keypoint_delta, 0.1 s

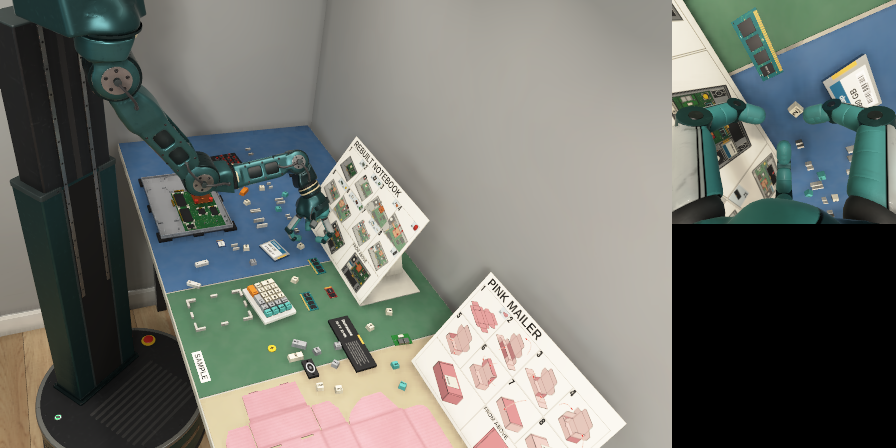R 71 1097 1348, 0 100 0, -89 0 45, 47, tips 0 -32 136, 28 16 136, -27 16 136. Base. Camera 1139, 8 61 79, 99 -14 0

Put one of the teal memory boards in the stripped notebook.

R498499501505500497497501501t500500500i500500500m500500500 B527499460
